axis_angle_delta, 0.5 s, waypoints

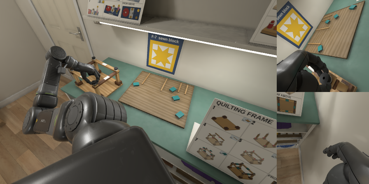R 277 -376 204, -25 4 -97, 95 -16 -26, 96, tips 15 -12 123, 21 106 124, 4 106 125, -13 107 122, -28 104 102. L 29 663 170, 7 0 -100, -99 12 -7, 20, tips 16 -30 124, 25 -64 125, 6 -65 126, -10 -40 59, -21 -41 53. Base. Head 62 46. Camera 26 72 618, 33 62 -72, 88 -47 0

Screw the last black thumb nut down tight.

right position: 0.0 0.0 0.0; rotation: 0.28 0.96 -0.05 0.1
left position: 0.0 0.1 0.0; rotation: 0.00 -0.01 -1.00 30.1; gripper: 0.5; thumb: 0.0 -1.5 -0.4; index: -0.2 0.8 -0.2; middle: 0.0 0.8 -0.3; ring: -0.1 -0.2 -0.3; little: 0.0 -0.1 -0.2
base: 0.0 0.0 0.0
